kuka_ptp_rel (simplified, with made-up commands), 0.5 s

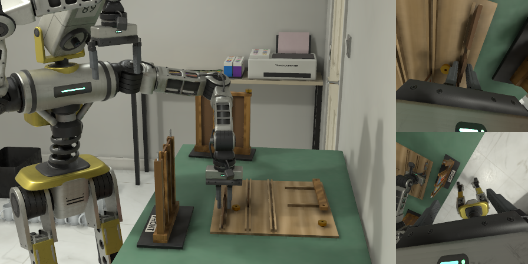R joints 142 6 -100 77 -39 99 -109, 340 31 489, 0 0 -100, 0 -100 0, 110. L joints 65 69 -90 103 -105 69 -5, 390 350 39, 0 0 -100, -66 -75 0, 19. Torso joints 471. Base. Camera 1604 -609 762, -78 55 -30, 58 81 -1

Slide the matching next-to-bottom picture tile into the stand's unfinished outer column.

L: PTP_REL {A1 0.06, A2 -0.01, A3 0.03, A4 -0.04, A5 0.06, A6 0.10, A7 -0.04}
L: GRIP(8.3)
